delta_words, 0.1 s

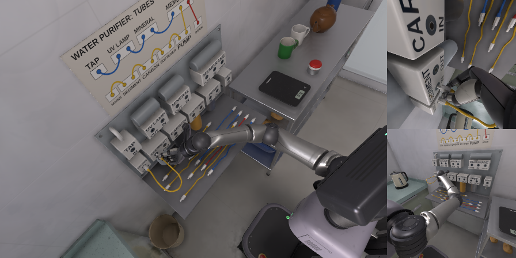R -254 789 354, -99 -5 -13, -5 100 -7, 3, tips 11 27 105, 13 48 106, 5 38 54, -8 36 48. Base. Camera 1786, -13 85 51, 99 15 0

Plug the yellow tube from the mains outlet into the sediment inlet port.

R up 1 away 1 tipleft 1 close 3t502510497i502490497m500500500 B500500500
